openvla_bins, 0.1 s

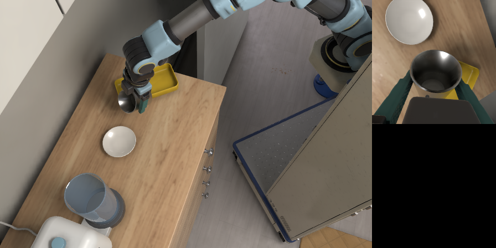R -154 -72 1021, -20 37 91, -60 -78 18, 65. Camera 992, -3 -42 -91

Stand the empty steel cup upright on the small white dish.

120 141 123 111 113 143 177
